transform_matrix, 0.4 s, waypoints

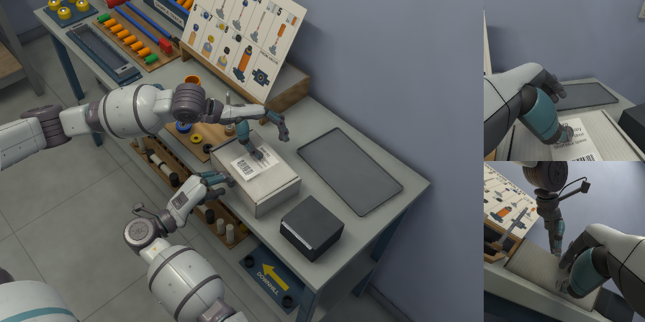R 647 6 902, 86 -10 -50, 49 -6 87, 20, tips 21 38 153, 30 78 155, 5 78 154. L 809 -8 957, 12 -64 -76, -97 10 -24, 64, tips 16 -22 153, 30 -106 155, 6 -106 155. Base. Camera 235 -541 1895, 41 46 -79, 75 -67 0
right matrix: 0.116 0.494 0.862 0.647 0.993 -0.058 -0.100 0.006 0.000 0.867 -0.498 0.902; gripper: 0.020; thumb: 0.021 0.038 0.153; index: 0.030 0.078 0.155; middle: 0.005 0.078 0.154
left matrix: -0.230 -0.965 0.122 0.809 -0.763 0.101 -0.638 -0.008 0.604 -0.241 -0.760 0.957; gripper: 0.064; thumb: 0.016 -0.022 0.153; index: 0.030 -0.106 0.155; middle: 0.006 -0.106 0.155
base: 0.000 0.000 0.000

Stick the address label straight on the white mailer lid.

right matrix: 0.117 0.495 0.861 0.647 0.993 -0.058 -0.101 0.006 0.000 0.867 -0.499 0.902; thumb: 0.021 0.037 0.153; middle: 0.005 0.079 0.155
left matrix: -0.244 -0.963 0.111 0.773 -0.761 0.120 -0.637 -0.003 0.601 -0.240 -0.763 0.947; gripper: 0.087; thumb: 0.014 0.002 0.151
